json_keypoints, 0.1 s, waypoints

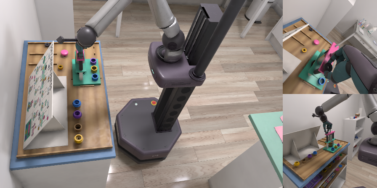R 523 -2 226, 1 1 -100, 7 -100 -1, 13, tips 13 27 124, 15 64 125, 7 45 63, -10 43 56, -22 42 51. Base. Camera 546 880 1116, -25 -55 -79, -97 19 17
{"arm": {"points": [521.8, -2.6, 346.3, 521.7, 14.5, 226.4, 524.1, -18.3, 226.2], "thumb": [13.0, 26.9, 124.3], "index": [15.0, 64.5, 125.2], "middle": [6.9, 45.1, 62.8], "ring": [-10.4, 43.1, 55.9], "little": [-22.0, 41.6, 50.9]}, "base": [0.0, 0.0, 0.000]}

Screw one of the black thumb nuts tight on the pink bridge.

{"arm": {"points": [523.7, -0.4, 346.4, 526.2, 8.7, 226.4, 520.2, -10.4, 226.4], "thumb": [16.0, 41.1, 120.6], "index": [16.9, 52.4, 121.6], "middle": [6.9, 44.3, 63.3], "ring": [-10.5, 43.5, 55.8], "little": [-21.5, 41.5, 50.8]}, "base": [-0.2, 0.4, 0.000]}
